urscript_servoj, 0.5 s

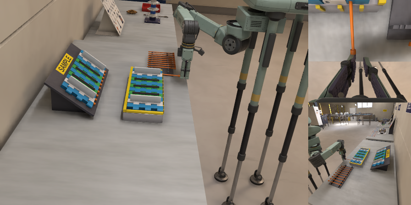R joints 43 104 -74 138 -69 90 -83, 497 148 49, 0 0 -100, -2 -100 0, 18. Torso joints 618. Base. Camera 716 1834 769, -4 -88 -47, -100 1 7
servoj([0.7589, 1.8121, -1.2997, 2.4010, -1.2119, 1.5673, -1.4424])
rq_move(217)
set_torso([0.618])
set_base([0.000, 0.000, 0.0000])

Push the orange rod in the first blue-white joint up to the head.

servoj([0.7368, 1.7890, -1.3655, 2.1992, -1.2773, 1.6040, -1.6278])
set_base([0.000, 0.000, 0.0001])
